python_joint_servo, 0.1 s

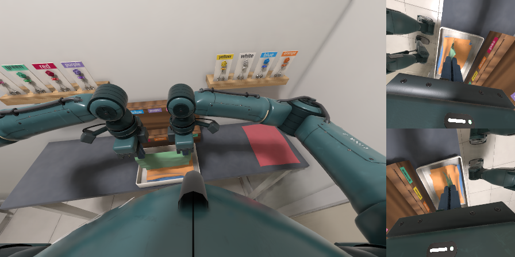R joints 75 11 -81 106 78 -100 -3, 351 28 159, -1 0 -100, -99 -11 1, 3. L joints 74 52 -76 132 84 -97 -4, 330 172 171, 1 -1 -100, 99 13 0, 2. Torso joints 377. Base. Head 0 48. Camera 108 0 543, 67 0 -74, 0 -100 0
right.servo_j([1.316, 0.193, -1.406, 1.858, 1.366, -1.747, -0.056])
right.gripper.move(0.003)
left.servo_j([1.299, 0.909, -1.325, 2.304, 1.463, -1.692, -0.074])
left.gripper.move(0.002)
torso.move(0.377)
base.move(0.000, 0.000, 0.000)
head.move(0.000, 0.836)

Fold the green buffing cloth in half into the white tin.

right.servo_j([1.323, 0.187, -1.402, 1.804, 1.362, -1.740, -0.103])
right.gripper.move(0.000)
left.servo_j([1.302, 0.899, -1.322, 2.251, 1.460, -1.691, -0.117])
left.gripper.move(0.000)
head.move(-0.001, 0.833)
